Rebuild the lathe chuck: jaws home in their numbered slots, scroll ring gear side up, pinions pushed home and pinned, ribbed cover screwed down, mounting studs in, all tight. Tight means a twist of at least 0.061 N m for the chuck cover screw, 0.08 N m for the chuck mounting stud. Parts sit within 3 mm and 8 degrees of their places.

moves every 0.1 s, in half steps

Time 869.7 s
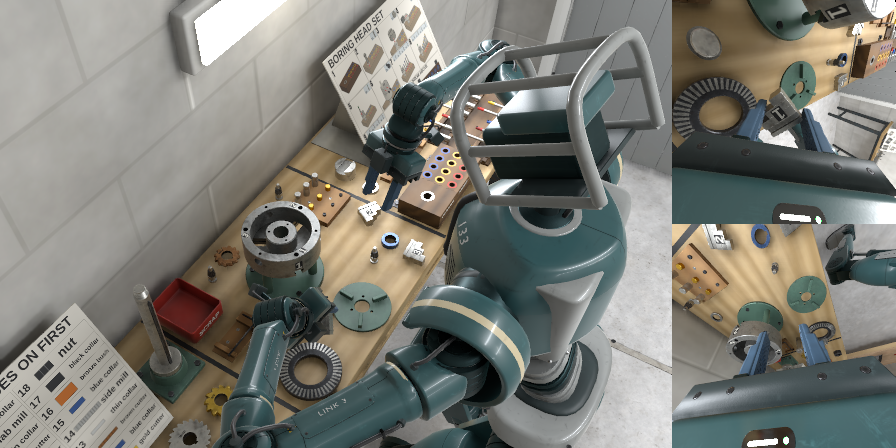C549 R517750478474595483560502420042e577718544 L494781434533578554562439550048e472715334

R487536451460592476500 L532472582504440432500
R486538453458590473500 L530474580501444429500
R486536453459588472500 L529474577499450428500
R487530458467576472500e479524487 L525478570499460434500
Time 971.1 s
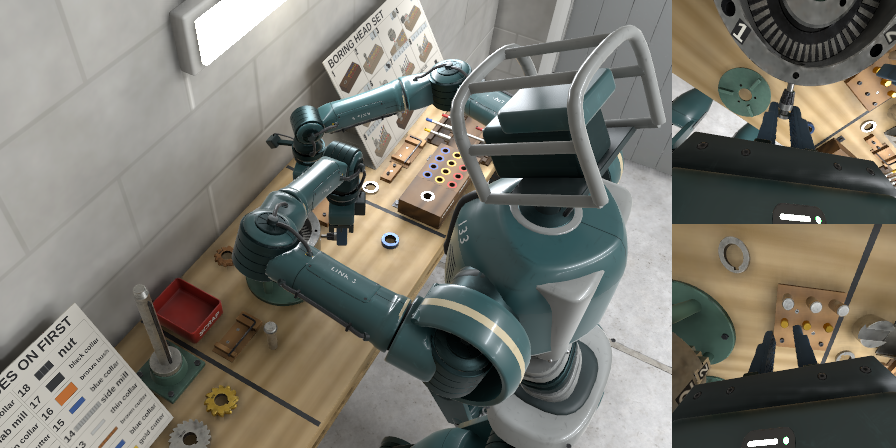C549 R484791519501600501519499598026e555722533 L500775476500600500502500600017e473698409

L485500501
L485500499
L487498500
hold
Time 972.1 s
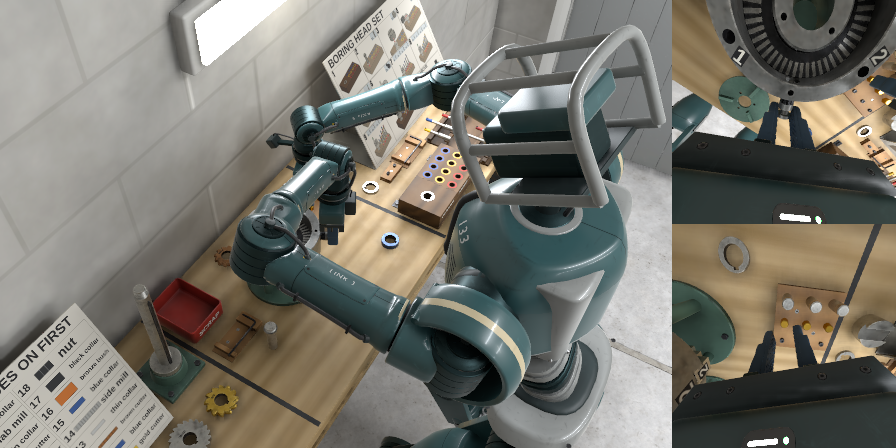C549 R484791519501600501519499598026e555722533 L495775476500600500502500600017e473698408

L483500501
L485500501
hold
L496500501500500500511
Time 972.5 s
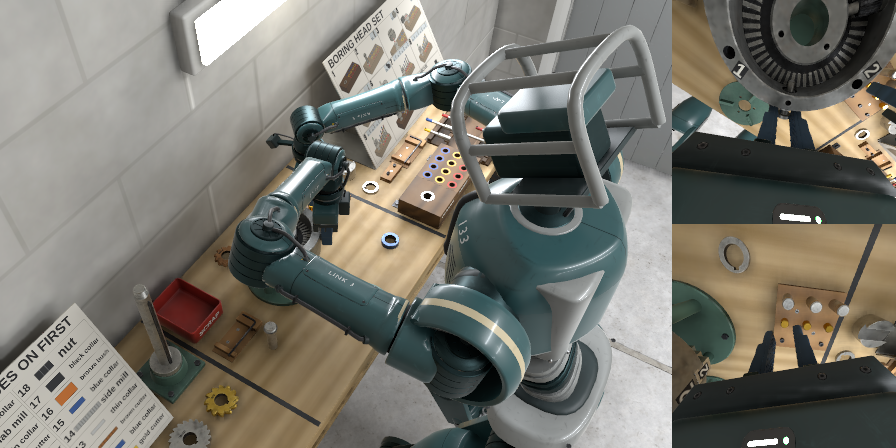C549 R484791519501600501519499598026e555722533 L493775476500600500502500600017e472699407

hold
hold
hold
L502500501
L511500499500500506500
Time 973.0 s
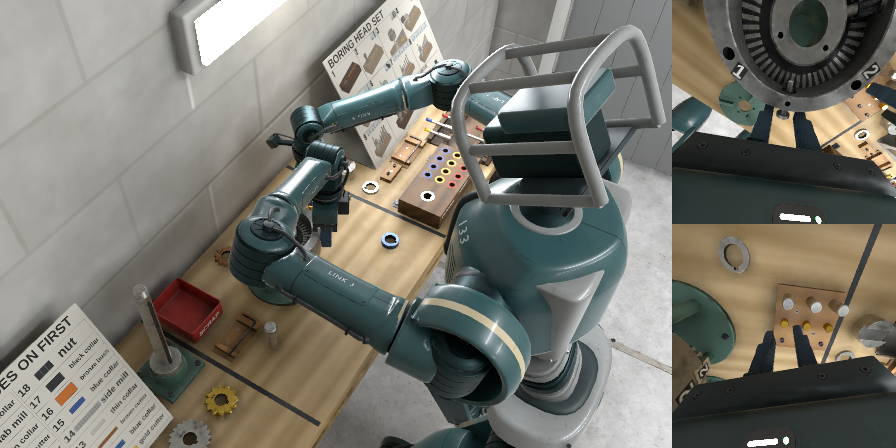C549 R484791519501600501519499598026e555722533 L493775476500600500502500600028e472699407

L520500498500500513500
L523500499501500515500
L519498500502500513500
L511500499
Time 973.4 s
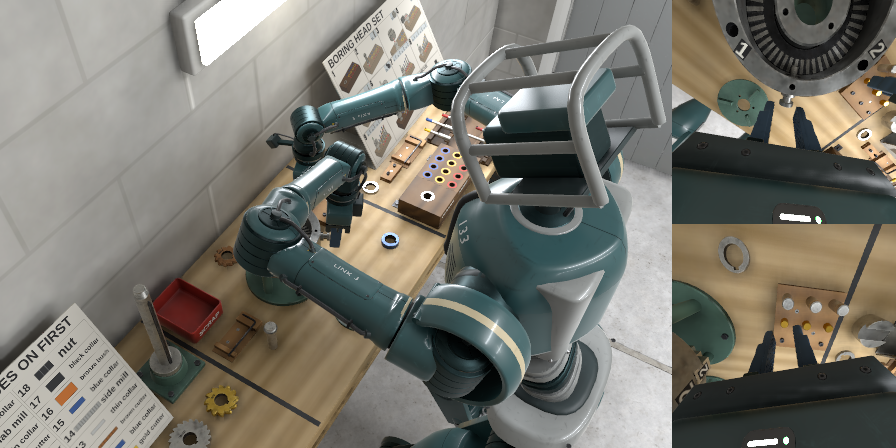C549 R484791519501600501519499598026e555722533 L497775476490600501502499600028e474696410

L504500499499500502500
hold
hold
L500500500500500500472
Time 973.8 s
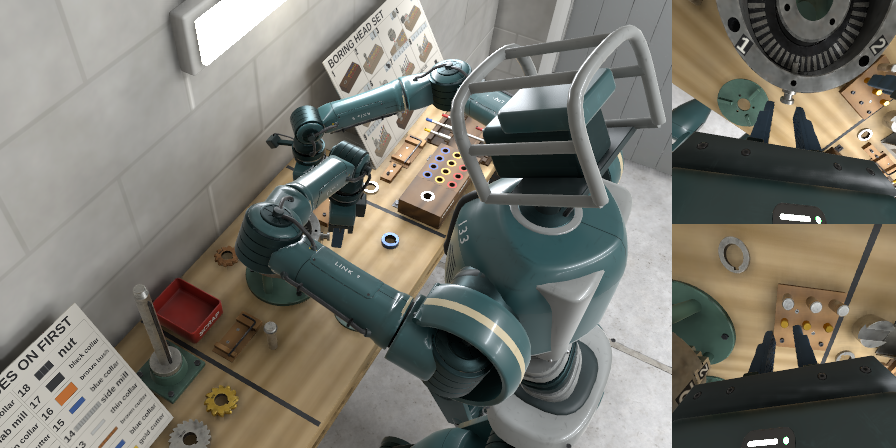C549 R484791519501600501519499598026e555722533 L498775476489599501502500600028e475695411

hold
hold
hold
hold
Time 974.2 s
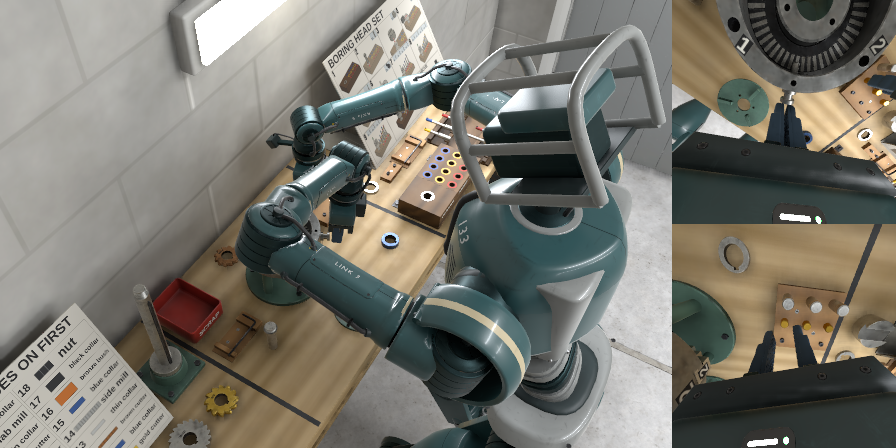C549 R484791519501600501519499598026e555722533 L498775476489599501502500600000e475695411

hold
L498500499
L491500501
L485500501e499494497
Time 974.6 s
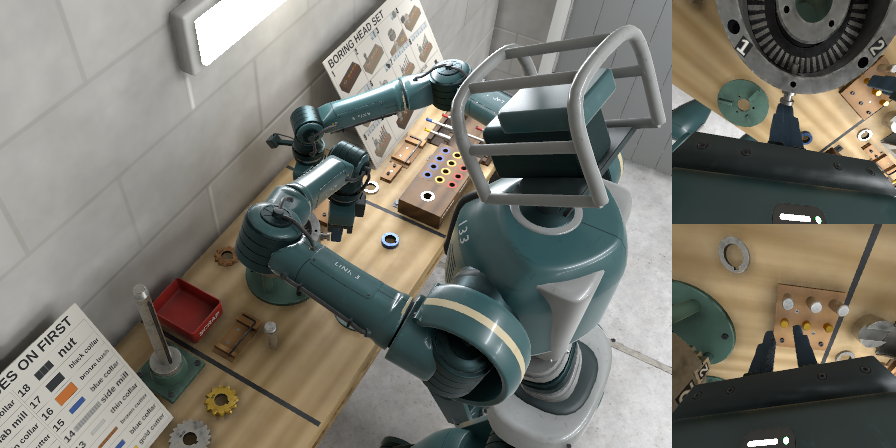C549 R484791519501600501519499598026e555722533 L497775476489599501502500600000e475695411

L481500500
L479500499
L481500500
L483498501
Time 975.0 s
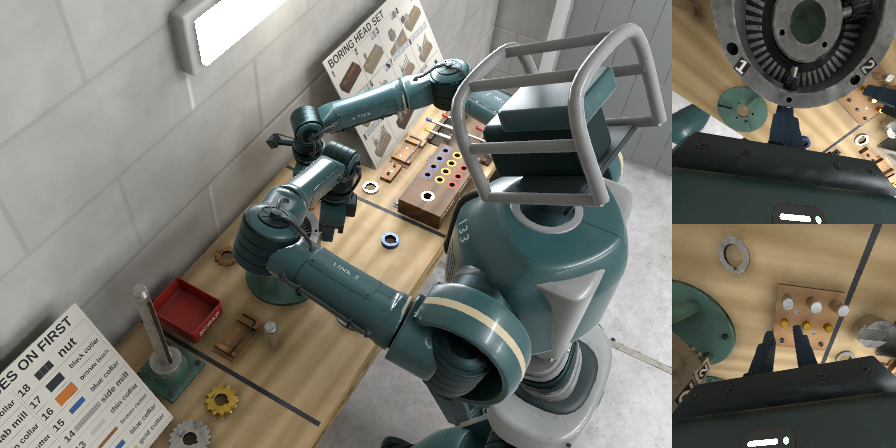C549 R484791519502600501519499598026e555721533 L493775476489599501502500600000e474695409

hold
L494500500
hold
hold
R497520501 L506500500
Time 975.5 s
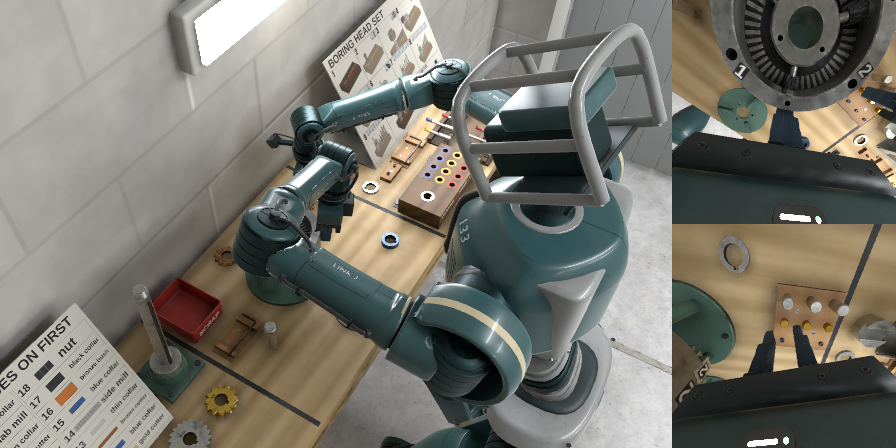C549 R484791519501600501519499598026e555721533 L492775476490599501502500600000e474695409

R495538503 L515500499
R497542503 L515500499
R499534502
R500520500 L502500501
